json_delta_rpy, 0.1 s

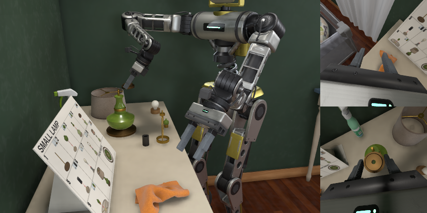R 405 -248 243, 41 -39 -82, -68 -73 0, 59. L 594 365 225, 68 1 -73, 2 -100 0, 50. Base. Camera 1020 807 570, -57 -75 -34, -79 61 -2

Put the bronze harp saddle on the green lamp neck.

{"right": {"position": {"x": 3.3, "y": -2.9, "z": -0.2}, "grip": 0.42}}
